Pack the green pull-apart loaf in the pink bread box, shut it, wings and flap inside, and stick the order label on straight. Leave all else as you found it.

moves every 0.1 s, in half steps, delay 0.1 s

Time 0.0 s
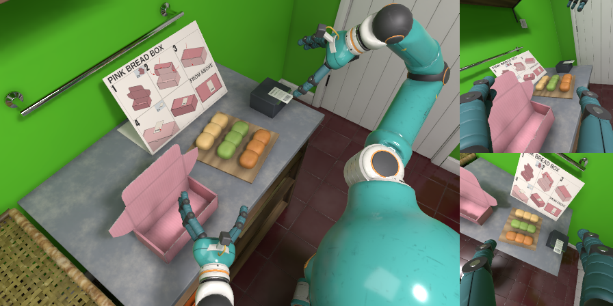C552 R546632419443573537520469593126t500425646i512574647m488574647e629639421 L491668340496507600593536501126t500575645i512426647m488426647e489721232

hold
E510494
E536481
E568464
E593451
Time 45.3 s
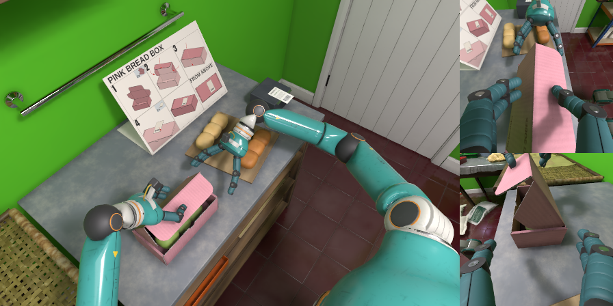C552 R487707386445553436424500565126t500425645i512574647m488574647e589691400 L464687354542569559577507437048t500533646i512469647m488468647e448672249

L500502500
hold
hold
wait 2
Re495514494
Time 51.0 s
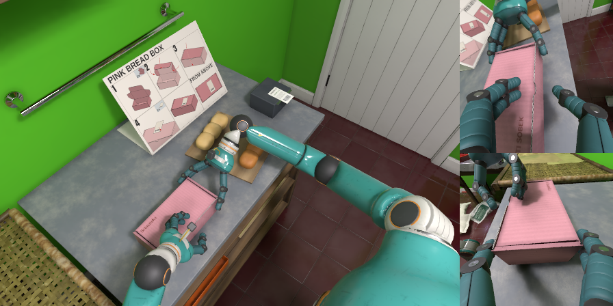C552 R478715377448553433421500561126t500426646i512573647m488573647e575705389 L475709345525565572574535443050t500535646i512467647m488468646e449684230

R517482522 L499478498t500495500i500505500m500505501
R536464543499502498500t500504500i500496500m500496499 L495454497t500497499i500503499m500502500
R550448550492510496500t500512500i500488500m500488500 L479452499t500487497i500510498m500508499
R558442548482518494500t500512500 L463466501t500478493i500517496m500515496
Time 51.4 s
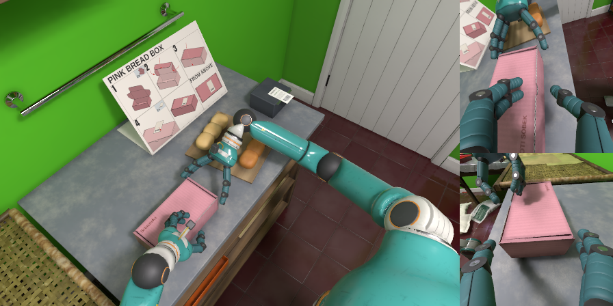C552 R482711382448553433421500562126t500425646i512573647m488573647e577702391 L475704345525565572574534443042t500531646i512471647m488472647e448682230

R560440547477522490500t500511499i500490499m500490499 L450474504t500497500i500503500m500503500
R557446544479522489500t500508499i500490499m500490499 L446480502t500508502i500495501m500495501
R553456542479524489500t500506500i500489500m500489500e549496510 L446482502t500513504
R549470540477524490500t500505500i500488500m500488500 L446482502i500494501m500494501
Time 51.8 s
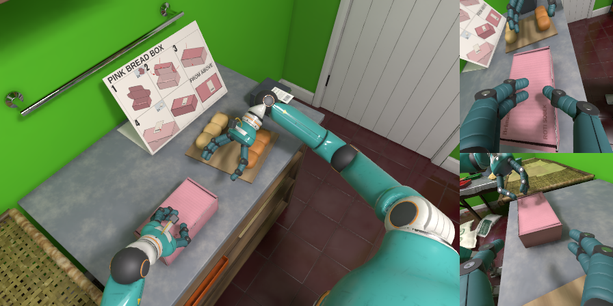C552 R494698392441548435433515572102t500440645i512559647m488558647e589699396 L465698345525565571574534442027t500522644i512478645m488478646e447679230

R544480537476524489500t500506500i500487500m500488500 L446482502
R543488535476524489500t500507500i500488500m500488500 L446480502
R539494533477524490500t500508500i500488500m500488500 L446482502
R539496533477524490500t500509500i500488500m500488500 L448484502
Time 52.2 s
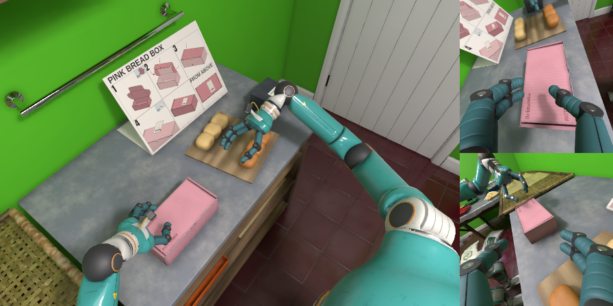C552 R504693401433542439449534579081t500447645i512544646m488544647e599699397 L453694345526565571574534442039t500529645i512473646m488473646e447677231

R539498533477526490500t500509500i500488500m500488500 L468490502
R538498532477526490500t500509500i500489500m500488500
R536500530479524489500t500509500i500495500m500495500
R536500533477524487500t500512500i500495500m500495500
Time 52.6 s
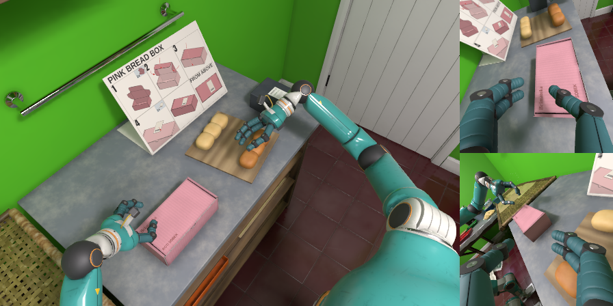C552 R512692408424538446468551580057t500457645i512531647m488531647e610700396 L446691346526565571574534442039t500529645i512472646m488472646e447675233

R536500533476524489500t500512500
R538500532477524490500t500502500m500497500
R538500532477526490500t500511497i500489497m500489497
R538500532479526489500t500502500i500499500m500499500
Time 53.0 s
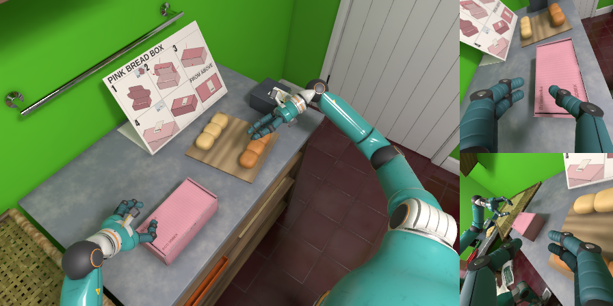C552 R520692416418536455488567574041t500469646i512526647m488526647e619699395 L446692346526565571574534442039t500529645i512472646m488472646e447675233

R537500534479524489500t500512497i500493498m500493498
R536500536477524490500t500500501i500505501m500505501
R536502536477526490500i500504501
R537502534479524489500
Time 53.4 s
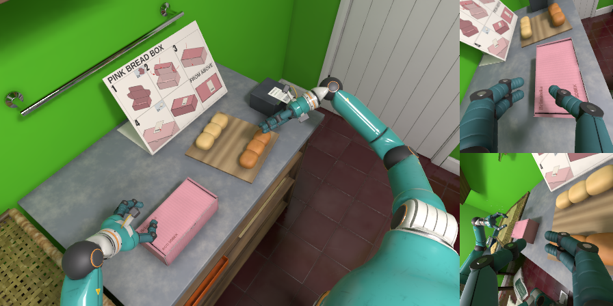C552 R528692423414536465508579561027t500476644i512521645m488521645e628697393 L446692346526565571574534442039t500529645i512472646m488472646e447675233

R537502534476524489500
R537504537476526489500
R535504538479526489500
R537504540479524489500
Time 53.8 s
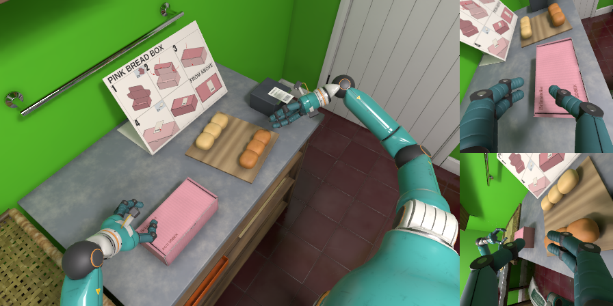C552 R536693432411538475525586543035t500473645i512525647m488525646e635693392 L446692346526565571574534442039t500529645i512472646m488472646e447675233

R537506540477524490500
R535508541477524490500
R535508541479524489500e512484499
R536506543479526489500e511480501
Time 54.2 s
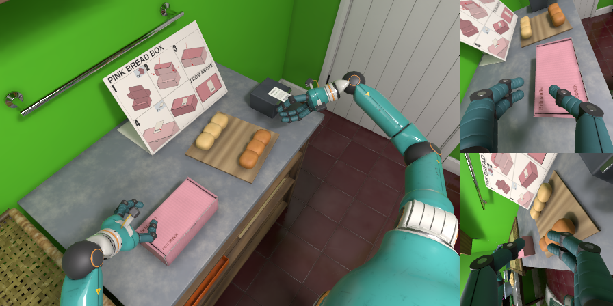C552 R544694441411542485539590522035t500473645i512526647m488526646e639689391 L446692346526565571574534442039t500529645i512472646m488472646e447675233

R536508543479526489500e510480503
R536510543477524487500
R535508544476524489500
R535508544477526490500
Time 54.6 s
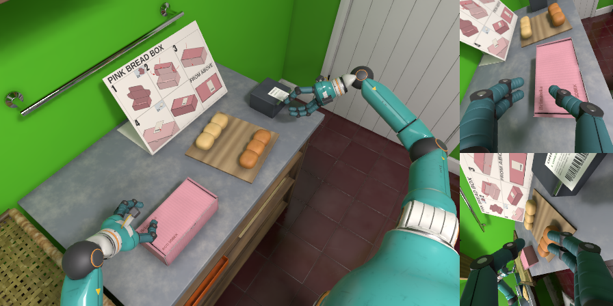C552 R552696451413549494549587498035t500473645i512526647m488526646e641685392 L446692346526565571574534442039t500529645i512472646m488472646e447675233

R535508544479526489500
R535508544479524489500
R535508544479524489500
R532508541479524489500
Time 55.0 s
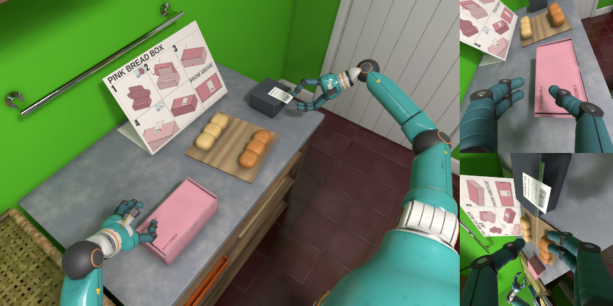C552 R560698461417555502553581474035t500473645i512526647m488526646e640679393 L446692346526565571574534442039t500529645i512472646m488472646e447675233

R521504524487516493500
hold
R501500502
hold
